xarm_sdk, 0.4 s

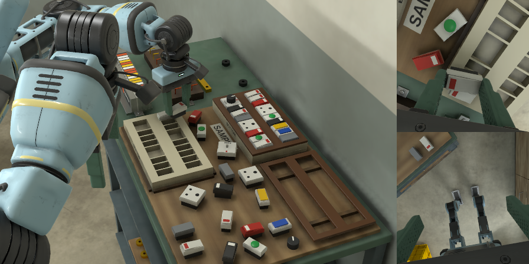R 428 -62 359, 0 0 -100, 0 -100 0, 110. L 482 460 93, 1 0 -100, -75 -66 0, 44. Base. Camera 628 -751 934, -6 79 -60, 100 6 -2
right.set_servo_cartesian([427.6, -61.9, 358.9, -179.8, -0.1, -0.1])
right.set_gripper_position(850)
left.set_servo_cartesian([482.2, 460.1, 92.9, -179.9, -0.4, -48.8])
left.set_gripper_position(337)
base.move(0.0, 0.0, 0.0)

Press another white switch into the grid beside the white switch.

right.set_servo_cartesian([427.6, -61.9, 358.8, -179.8, -0.2, -0.1])
left.set_servo_cartesian([459.0, 465.3, 90.7, -180.3, -0.3, -65.1])
left.set_gripper_position(260)
